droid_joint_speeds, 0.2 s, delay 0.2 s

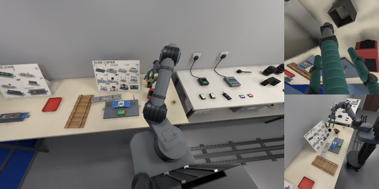R joints -13 45 46 80 9 77 -60, 627 -62 119, 14 46 -88, -14 -87 -48, 74. Torso joints 796. Base. Head -13 54. Camera 13 151 761, 58 -14 -80, -23 -97 0

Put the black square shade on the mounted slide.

[0.08, -0.05, 0.20, -0.11, 0.06, -0.02, -0.04, 0.42, 0.000, 0.000, 0.000, 0.00, 0.00, 0.00]
